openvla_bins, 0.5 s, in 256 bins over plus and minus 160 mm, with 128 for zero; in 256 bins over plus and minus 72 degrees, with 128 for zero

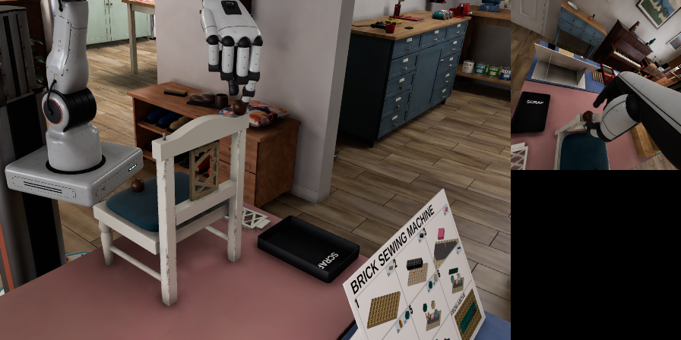R -33 -165 1006, -5 90 43, 39 41 -82, 25, tips 21 35 176, 22 99 178, 8 62 106, -14 57 94, -30 55 84. Base. Camera 1460, 5 -90 -44

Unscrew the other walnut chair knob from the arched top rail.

127 143 136 128 128 128 23 128 137 126 129 119 126 128 128 126 128 128 127 128 128 126 128 128 128
